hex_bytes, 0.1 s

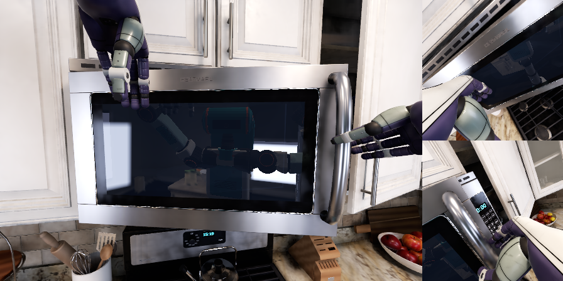R 261 25 330, -57 41 71, 78 0 63, 46, tips 15 16 122, 21 76 123, 4 78 123, -12 79 119, -27 78 107. L -117 -42 261, 0 100 0, 18 0 -98, 93, tips 15 10 122, 21 -103 119, 4 -105 123, -13 -106 119, -28 -101 98. Camera 1665, 0 9 100, 100 0 0

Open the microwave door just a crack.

8068087928008008006428008008008008008008007F3801800800800800800800800800800800800800000800800800800800800800800800800800800800800800
